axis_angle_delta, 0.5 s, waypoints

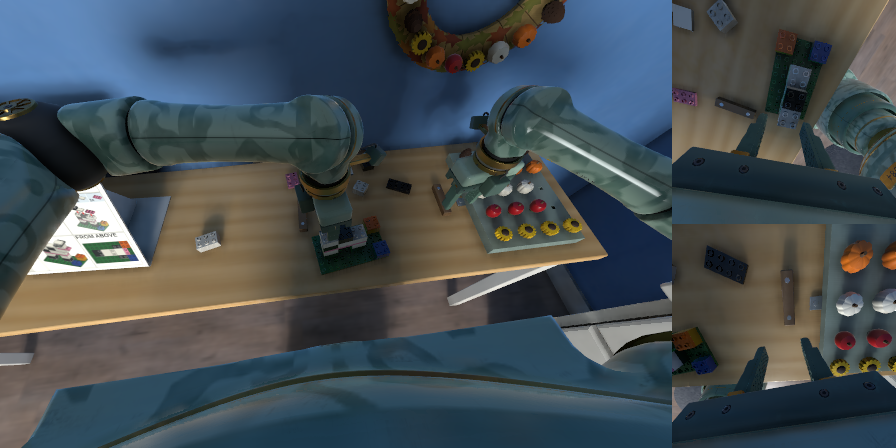R 421 -313 92, 0 0 -100, 15 -99 0, 46. L 384 -24 129, 0 -1 -100, -99 -16 0, 46. Base. Camera 166 -10 530, 47 -6 -88, -13 -99 0

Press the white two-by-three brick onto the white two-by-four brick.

right position: 0.0 0.1 0.0; rotation: -0.97 0.21 -0.12 0.1
left position: 3.7 18.9 -1.2; rotation: 0.05 0.02 1.00 3.4
base: 0.0 0.0 0.0
